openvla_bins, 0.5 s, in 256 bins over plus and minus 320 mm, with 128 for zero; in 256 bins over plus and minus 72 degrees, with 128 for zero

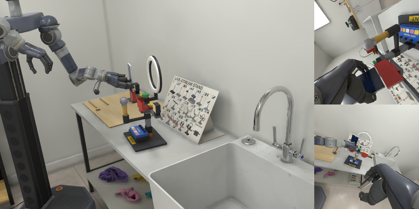R -517 -154 1442, 4 86 51, 98 -13 14, 40, tips 15 19 125, 21 75 125, 4 74 125, -13 75 121, -28 77 110. L -145 -115 1773, 95 4 31, -28 -34 90, 67, tips 14 -4 125, 24 -85 126, 7 -85 125, -10 -43 56, -22 -41 51. Base. Camera 828, -8 -93 -36

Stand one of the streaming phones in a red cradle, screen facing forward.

128 128 128 128 128 128 107 128 128 128 128 128 128 128 128 128 128 128 128 128 128 128 128 130 129 128 128 128 138 128 128 128 128 128 128 128 128 128 128 128 128 128 128 128 128 128 128
